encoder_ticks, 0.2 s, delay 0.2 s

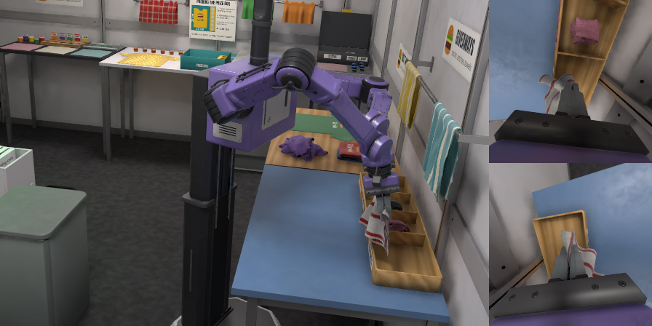R joints 126 13 32 97 -56 -44 -39, 566 -122 992, 28 -1 -96, -88 -40 -26, 7. L joints 86 21 87 97 -76 -103 43, 509 16 1009, 25 5 -97, 89 38 25, 2. Torso joints 840. Base. Camera 899 -1599 1709, -45 81 -37, 86 50 6
3486,2191,2408,3152,1411,1549,1599,7,3032,2287,3035,3155,1178,873,2532,2,840,0,0,2048

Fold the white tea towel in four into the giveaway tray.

3505,2176,2384,3179,1347,1612,1638,5,3033,2287,3032,3146,1169,875,2523,3,840,0,0,2048
